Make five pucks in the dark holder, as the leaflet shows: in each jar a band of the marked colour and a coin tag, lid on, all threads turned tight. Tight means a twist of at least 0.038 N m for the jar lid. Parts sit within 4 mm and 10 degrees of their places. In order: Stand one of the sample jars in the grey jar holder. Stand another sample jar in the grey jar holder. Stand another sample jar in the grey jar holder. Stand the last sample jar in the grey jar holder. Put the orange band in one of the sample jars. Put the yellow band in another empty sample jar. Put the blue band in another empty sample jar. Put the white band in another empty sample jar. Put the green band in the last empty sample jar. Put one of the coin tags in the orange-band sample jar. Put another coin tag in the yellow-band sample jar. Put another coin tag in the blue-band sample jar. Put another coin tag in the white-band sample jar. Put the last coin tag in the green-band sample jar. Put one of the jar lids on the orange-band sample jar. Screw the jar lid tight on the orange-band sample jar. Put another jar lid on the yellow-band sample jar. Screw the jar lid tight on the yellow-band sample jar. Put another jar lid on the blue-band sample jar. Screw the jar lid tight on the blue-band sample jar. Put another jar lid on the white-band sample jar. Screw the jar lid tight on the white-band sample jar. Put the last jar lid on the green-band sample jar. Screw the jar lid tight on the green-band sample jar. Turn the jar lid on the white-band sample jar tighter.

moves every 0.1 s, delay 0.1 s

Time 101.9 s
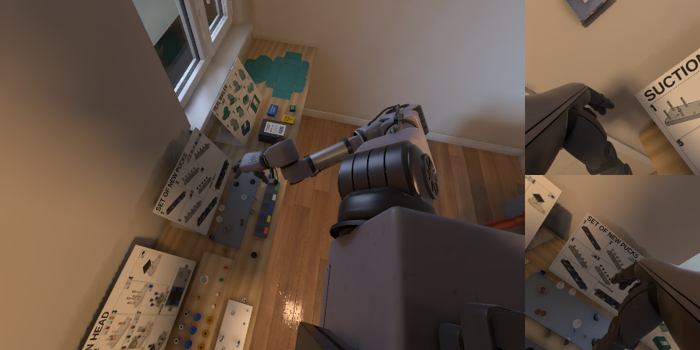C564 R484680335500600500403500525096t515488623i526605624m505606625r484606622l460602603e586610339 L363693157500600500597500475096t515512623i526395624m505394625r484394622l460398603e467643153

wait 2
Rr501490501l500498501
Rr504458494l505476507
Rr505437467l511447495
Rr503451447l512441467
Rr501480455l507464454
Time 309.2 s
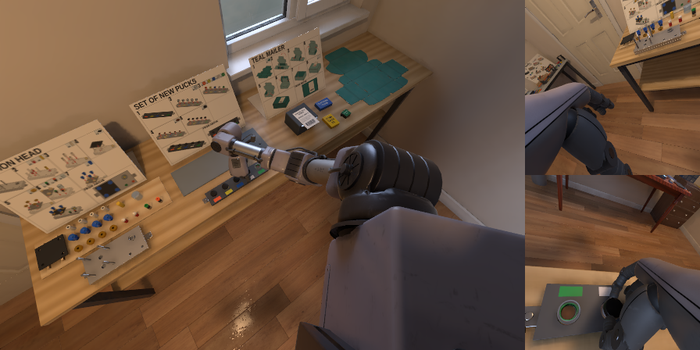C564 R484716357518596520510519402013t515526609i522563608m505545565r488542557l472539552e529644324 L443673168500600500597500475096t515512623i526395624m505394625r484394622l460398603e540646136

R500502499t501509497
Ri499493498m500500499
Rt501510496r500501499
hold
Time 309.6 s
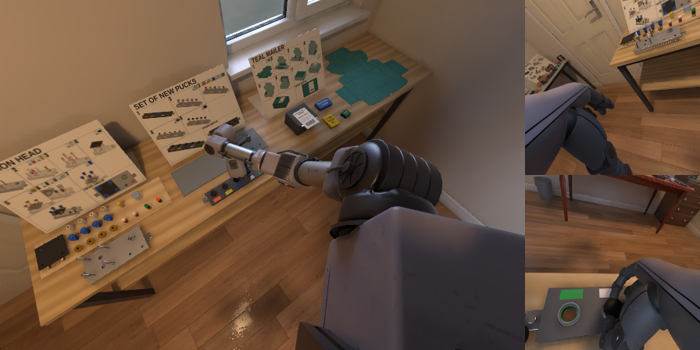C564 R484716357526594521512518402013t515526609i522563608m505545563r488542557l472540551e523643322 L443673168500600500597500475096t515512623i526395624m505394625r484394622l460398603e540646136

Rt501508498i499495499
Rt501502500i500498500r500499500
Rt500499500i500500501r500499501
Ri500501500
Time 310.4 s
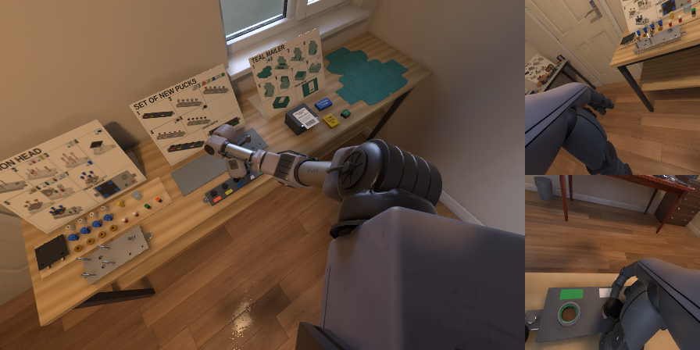C564 R484716357526594521512519402015t515524609i523564607m505545563r488542557l472540551e523643322 L443673168500600500597500475096t515512623i526395624m505394625r484394622l460398603e540646136

Rt500497500
Rt501500500
R500500500499500501500t500501500i500499500
R500498500495500507500t500501500i500499500
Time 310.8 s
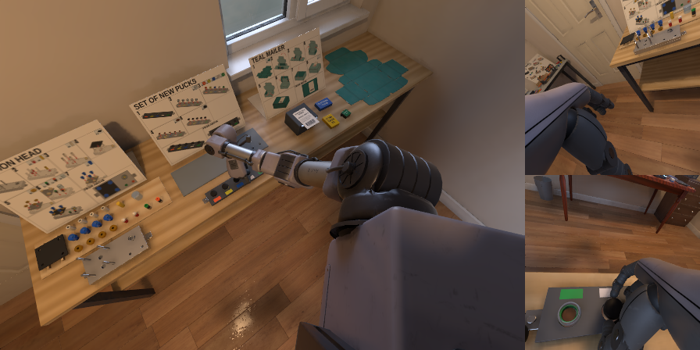C564 R484716357526594521512519402020t515521609i523568608m505545563r488542557l472540551e523644322 L443673168500600500597500475096t515512623i526395624m505394625r484394622l460398603e540646136

R500496501490500514500
R501495502488500517500i500502500m500499505r500499503l500499503
R500495501488500517500t500502500i500500501m500499512r500498509l501498508
R499497500492500511500t500506500i499497501m500499510
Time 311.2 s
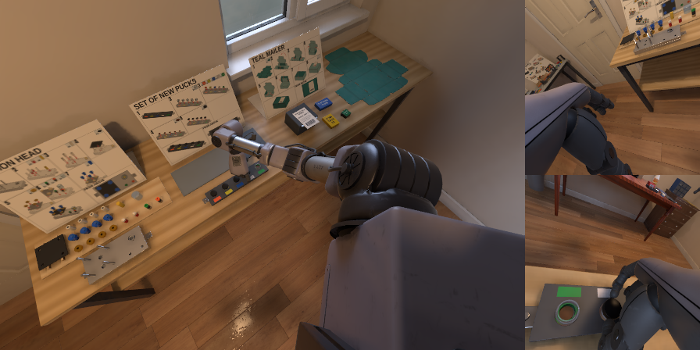C564 R484715357509599509509508401019t515522609i523568608m505544564r488542557l472539552e531642328 L443673168500600500597500475096t515512623i526395624m505394625r484394622l460398603e540646135

hold
Ri499496501r500500502
Rt500498500i500499500
Rt501506497i499493496m500500499r500500499l500500499
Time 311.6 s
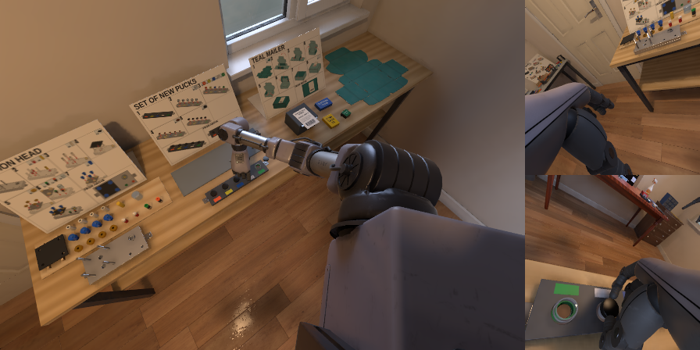C564 R483715356500600502509502400013t515526609i523565610m505543574r489540566l473538559e535640331 L443673168500600500597500475096t515512623i526395624m505394625r484394622l460398603e540646136

R500500500t502514494i499486492m500500497r500500497l500500497
Rt503519492i499483490
R500500500500504500500m500500497r500500497l500500498
R501502500500524500500t504521491i499481490m500500497r500500497l500500498
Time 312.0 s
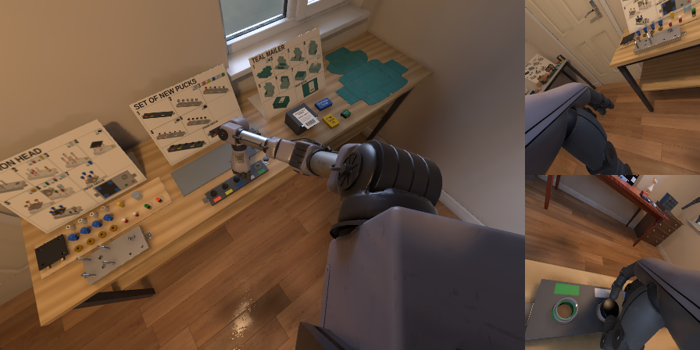C564 R483714357500600502509502400012t514527608i522564609m505543571r489540564l473538557e535640331 L443673168500600500597500475096t515512623i526395624m505394625r484394622l460398603e540646136

R501504500500545500500m500500497l500500498
R502504500500555501500m500500497r500500497l500500498
R502505500500556501500
R502505500499556501500m500500497r500501497l500501498
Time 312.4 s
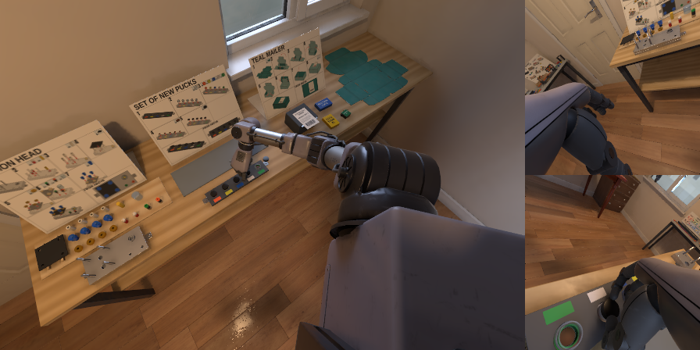C563 R483710359502600503453503412011t513527608i522564609m505544568r489540560l473538554e552632338 L443668171500600500597500475096t515512623i526395624m505394625r484394622l460398603e540641138

R503505500500555501500
R504505500500551501500m500500497r500501498l500501498
R503505499500546501500
R503505499500545501500
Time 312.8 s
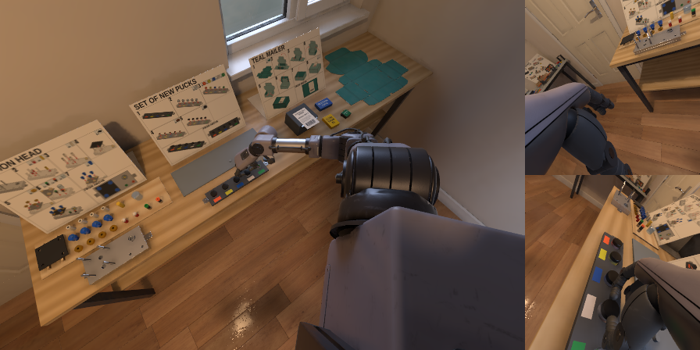C564 R483715358503600501404503472011t513527608i522564609m505544564r488541557l473539552e571633334 L443673168500600500597500475096t515512623i526395624m505394625r484394622l460398603e540646135

R503505499501544501500m500501499r500501499l500501499
R503505499501544501500
R504505498501548500500
R504505498501552500500
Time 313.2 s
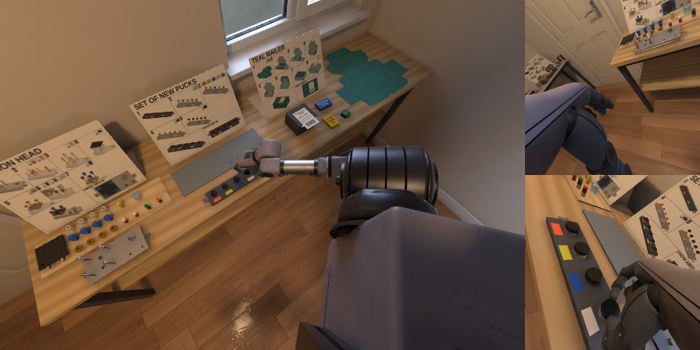C564 R484715358502600499407502538011t513527608i522564609m505544563r488542556l472540551e577640320 L443673168500600500597500475096t515512623i526395624m505394625r484394622l460398603e540646136

R503505497501556500500
R503505497500557499500
R503505497500558499500
R503505497501557499500
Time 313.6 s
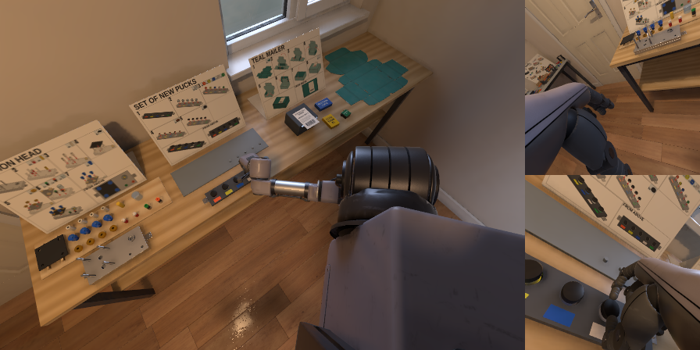C564 R485715358500600497465503594012t513527608i522564609m505545563r488543556l472540551e568651304 L443673168500600500597500475096t515512623i526395624m505394625r484394622l460398603e540646136

R502505496500558499500t507521491
R502505496500558499500t506520491
R501503496500543498500t503510497i499490496
R500502498500520498500t499500500i500499500
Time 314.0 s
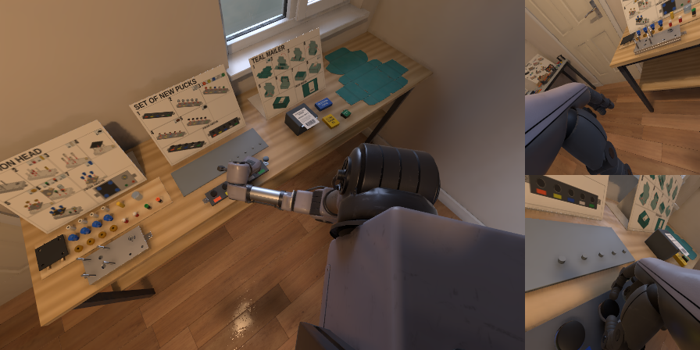C564 R485715357497600498548503588012t514527608i522564609m505545563r488543556l472540551e547656298 L443673168500600500597500475096t515512623i526395624m505394625r484394622l460398603e540646136

R501501499t499499500i500501500
R501500499
R500500500t500499500i500502500
Rt500498500i500502500
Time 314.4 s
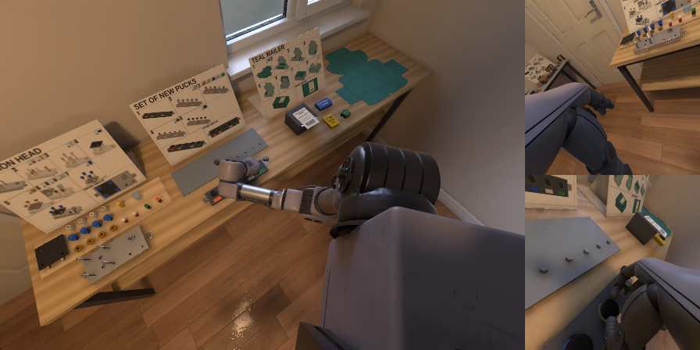C564 R485715357498600499563502578013t513526608i523565609m505545563r488543556l472540551e542656299 L443673168500600500597500475096t515512623i526395624m505394625r484394622l460398603e540646136

Rt500496500i500504500
R500499500i500502500
R499499501500485500500t501499500i500502500m500499505r500498504l500499504
R499499502500462500500t502501500m500498507r500497506
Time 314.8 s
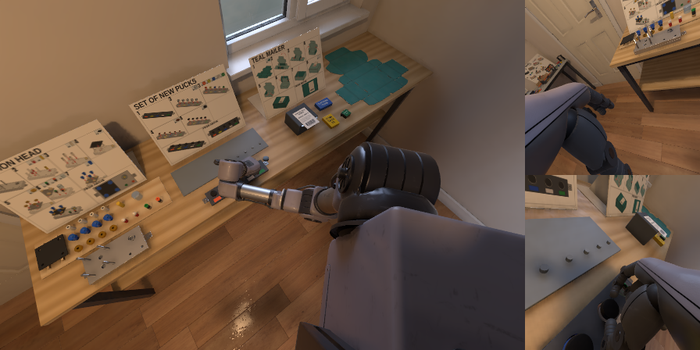C564 R485715357499600499562502578018t513523608i523568609m505545563r488543556l472540551e541656299 L443673168500600500597500475096t515512623i526395624m505394625r484394622l460398603e540646136

R502499501500448500500t502501500i500501500m500499507r500498507l500499505
R501499501500443500500m500500506r500500506l500499504
R499499502500442500500t501500500m500501504l500499504
R499499502500443501500m500501503r500500502
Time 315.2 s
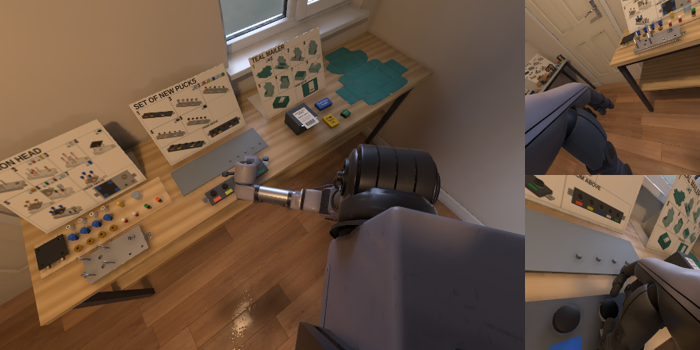C564 R485715357501600498497502600018t515523608i523569609m505543571r489540564l473538557e559654300 L443673168500600500597500475096t515512623i526395624m505394625r484394622l460398603e540646136

R499499501500443501500r500500501
R499499500499443501500m500500501
R498499500499446501500
R498499501500451501500
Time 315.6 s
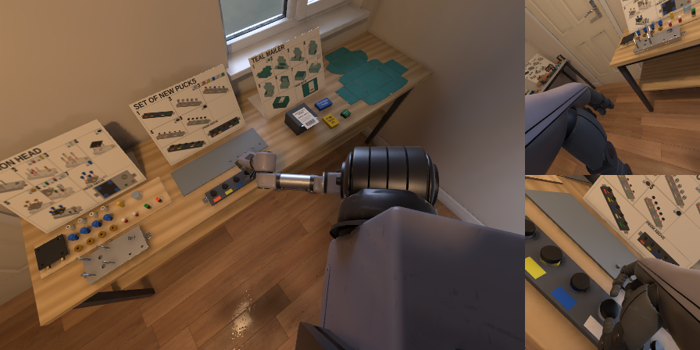C564 R484715358503600499422503563018t515523608i523569609m505544574r489540566l473538559e575644313 L443673168500600500597500475096t515512623i526395624m505394625r484394622l460398603e540646135

R499499500499455501500
R499500500499456500500
R499499501499457500500
R498499499499454500500
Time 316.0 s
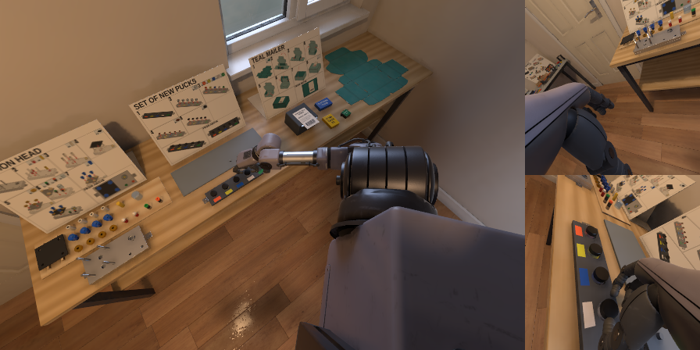C564 R484715358503600501400503497018t515523608i523569609m505544574r489540566l473538559e575635329 L443673168500600500597500475096t515512623i526395624m505394625r484394622l460398603e540646136

R498499498499451500500
R498500498498448500500
R499501498498445500500
R499500498499443499500
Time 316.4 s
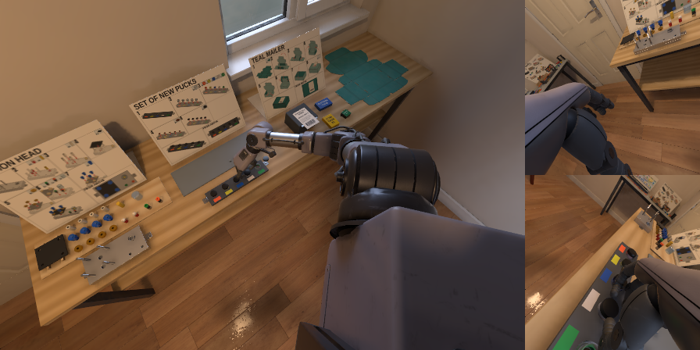C564 R483715358502600503427503431018t515523608i523569609m505544574r489540566l473538559e561634336 L443673168500600500597500475096t515512623i526395624m505394625r484394622l460398603e540646136

R500500497500444499500
R500499497499450499500t500502500i500498500
R499499498499470498500t500505500i499495500
hold
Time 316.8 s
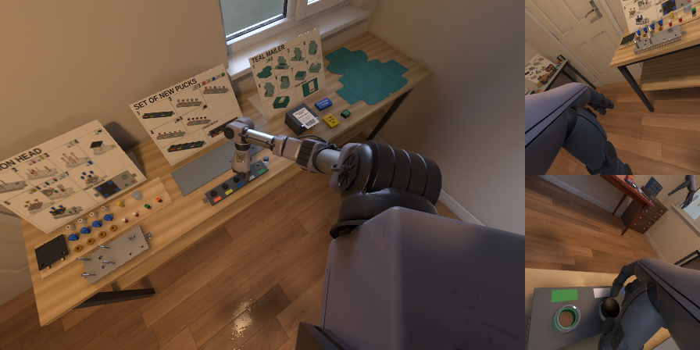C564 R483715357498600502501502400017t515523608i523569609m505544574r489540566l473538559e538640332 L443673168500600500597500475096t515512623i526395624m505394625r484394622l460398603e540646136

Ri499495500
Rt501499499i500499499
Rt501507497i499492496m500500498r500500498l500500499
Rt502515494i499485492m500500497r500500497l500500497
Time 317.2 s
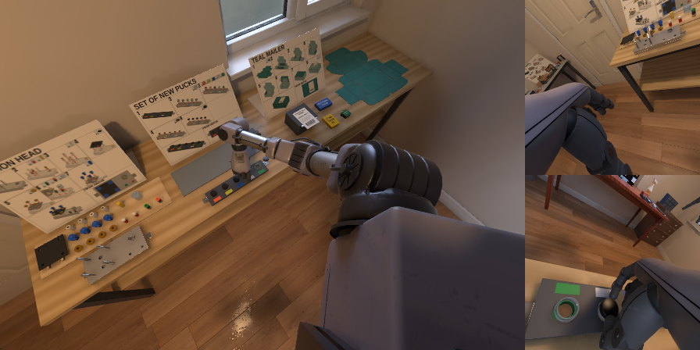C564 R483715357500600502509502400013t515526608i522565610m505544574r489540566l473538559e534640331 L443673168500600500597500475096t515512623i526395624m505394625r484394622l460398603e540646136

Rt502519492i498483490m500500497r500500497
R500501500500507500500m500500497r500500497l500500498
R501503500500529500500t503520491i498481489m500500497r500500497l500500498
R502504500500548500500m500500497r500500497l500500498
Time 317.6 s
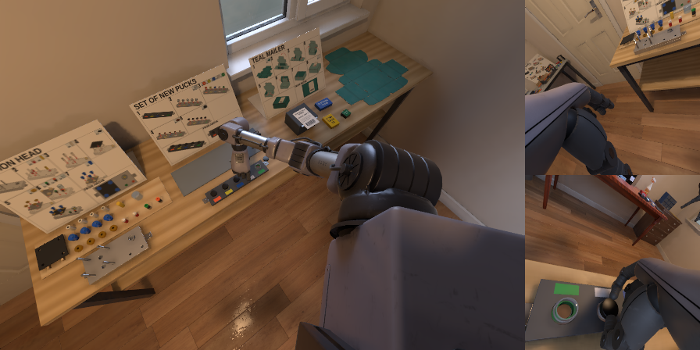C564 R483715357500600502505502400011t514527608i522564609m505544571r489540562l473538556e535640331 L443673168500600500597500475096t515512623i526395624m505394625r484394622l460398603e540646136

R503505500500556501500m500500497r500501497l500500498
R503505500500556501500
R503506500500555501500m500500497r500501497l500501498
R504506499500554501500
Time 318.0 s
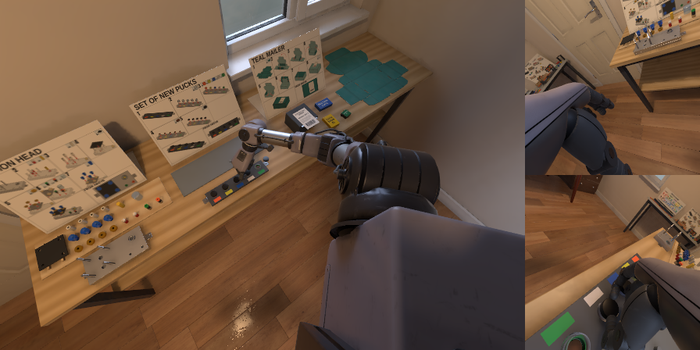C563 R483710360502600503432504426011t514527608i522564609m505544567r488541558l473538554e558630338 L443668171500600500597500475096t515512623i526395624m505394625r484394622l460398603e540641138

R504506498500550501500m500500497r500501498l500501498
R504507498500546502500
R504507497500545502500
R504507497500543501500m500501499r500501500l500501499
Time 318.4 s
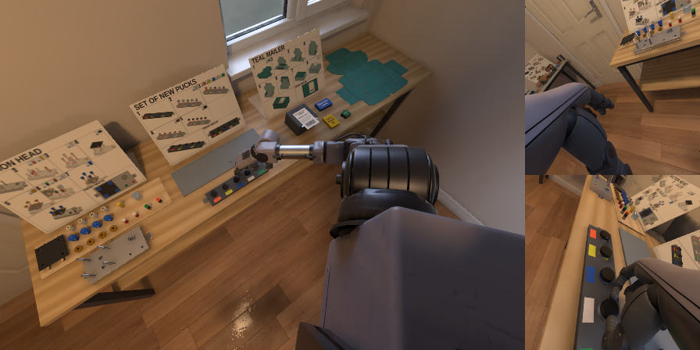C564 R484715358503600500400503494012t514527607i522564609m505544564r488542556l473539552e574635330 L443673168500600500597500475096t515512623i526395624m505394625r484394622l460398603e540646135

R504507497500545500500
R504507497500549500500
R504507496501553500500
R504507496501556499500
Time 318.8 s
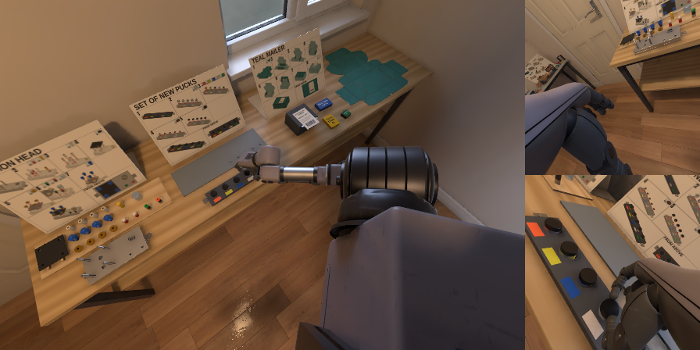C564 R484715358501600498418502557012t513527607i522564609m505545563r488543556l472540551e576644315 L443673168500600500597500475096t515512623i526395624m505394625r484394622l460398603e540646136

R504507496500556499500
R504507496500557499500
R503507496500558499500
R502507495500557499500
